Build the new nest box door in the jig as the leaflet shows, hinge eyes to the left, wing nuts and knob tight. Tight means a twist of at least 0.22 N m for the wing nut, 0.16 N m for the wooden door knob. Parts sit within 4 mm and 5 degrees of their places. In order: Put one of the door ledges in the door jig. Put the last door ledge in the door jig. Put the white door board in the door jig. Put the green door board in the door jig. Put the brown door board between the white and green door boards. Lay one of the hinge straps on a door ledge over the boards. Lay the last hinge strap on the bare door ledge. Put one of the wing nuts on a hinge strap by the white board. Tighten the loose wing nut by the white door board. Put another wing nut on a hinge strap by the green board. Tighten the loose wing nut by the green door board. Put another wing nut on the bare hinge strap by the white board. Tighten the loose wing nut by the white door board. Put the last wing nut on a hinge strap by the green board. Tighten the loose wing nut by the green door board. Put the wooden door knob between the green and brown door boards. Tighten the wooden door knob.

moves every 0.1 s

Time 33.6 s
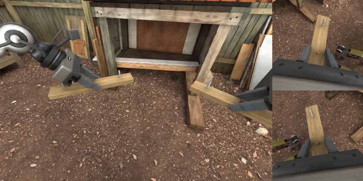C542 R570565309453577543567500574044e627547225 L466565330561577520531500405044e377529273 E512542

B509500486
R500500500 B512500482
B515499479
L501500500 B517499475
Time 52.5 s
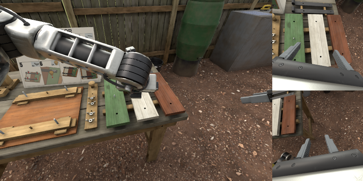C542 R592571319480579558595500531046e627543220 L501577336501578562600500499104e432519315 E512542

L518513509500478500500
L512509505500486500500
L506505502500494500500
hold
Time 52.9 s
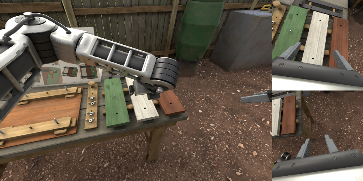C542 R592570319480579558595500531046e627543220 L507581339486578561597500523104e445523317 E512542

hold
hold
L499500500500500500500
L499500501
L498503506
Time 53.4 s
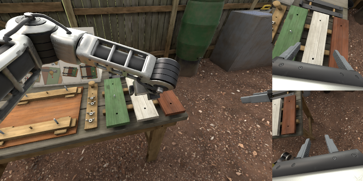C542 R592570319480579559595500531046e627543220 L507581340486578561597500522104e445523317 E512542

L497508512
L494514519
L493517525
L491519529500499500500
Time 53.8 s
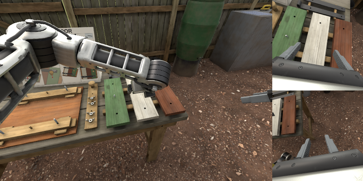C542 R592570319480579559595500531046e627543220 L504588349486578561597500523104e443526317 E512542

L491521529
L493522522
L496522513
L498518506
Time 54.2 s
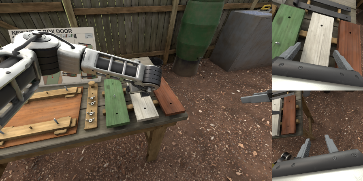C542 R592570319480579558595500531046e627543220 L502597357485578560597500524104e441531318 E512542

L500514502
L500508500
hold
hold
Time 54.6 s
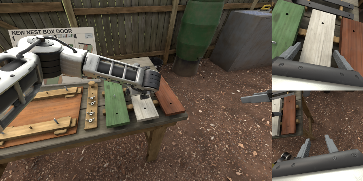C542 R592570319480579558595500531046e627543220 L502600357485578560597500523104e442534318 E512542

L500499500500500500460
L500499500500500500460
L500500500500500500460
L500500500500500500490
L500500500500500500490
L500500500500500500490
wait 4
L500491500
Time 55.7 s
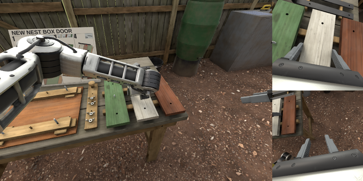C542 R592570319480579558595500532046e627543220 L502600357485578560597500523089e442534318 E512542

Re500500500 L500481500e498487500
L499470500e495479499
Re500500500 L495465499e491480499
L480470496e477485497
